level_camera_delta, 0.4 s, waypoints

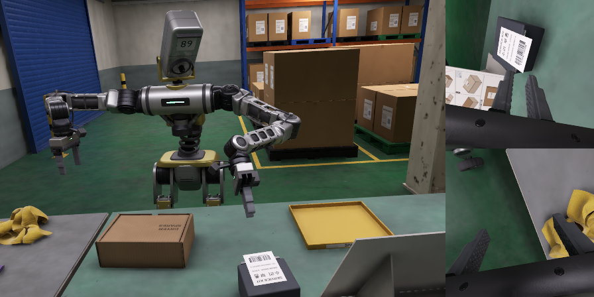R -586 393 1115, 0 100 0, -12 0 -99, 88. L 53 429 781, 13 65 -75, -11 76 64, 18. Base. Camera 587, -2 30 95, 100 5 0

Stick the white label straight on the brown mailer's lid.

R500500499 L508563445500500500527 B500500500
